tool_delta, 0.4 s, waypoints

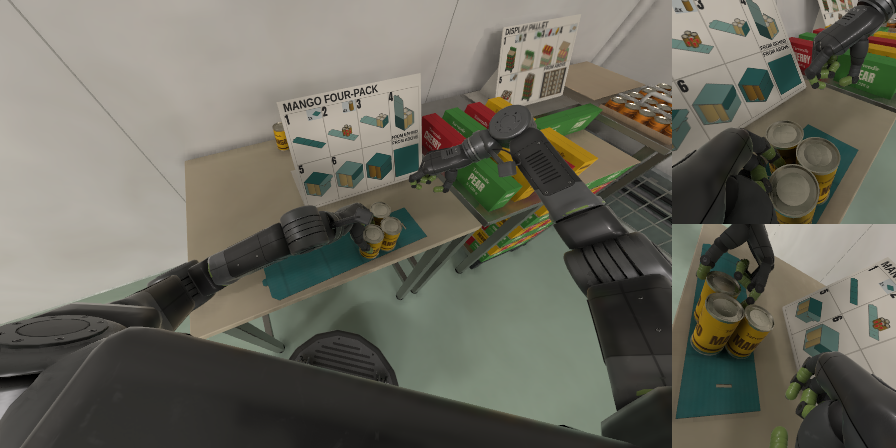R 245 462 424, -5 100 0, -99 -5 17, 17, tips 17 25 106, 17 70 108, 6 44 75, -10 40 66, -21 39 60. L 81 477 291, 56 82 -9, -15 0 -99, 44, tips 15 -6 125, 15 -87 126, 6 -43 74, -10 -40 65, -22 -39 59. Base. Head 12 54. Camera 555, -1 83 56, 100 1 0

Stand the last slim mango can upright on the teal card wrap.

R500500500500500500499t500499499i499500500m500500500r500500500l500500500 L504499465501501500502t500501500i499498500m500500501r500500501l500500501 B500500500
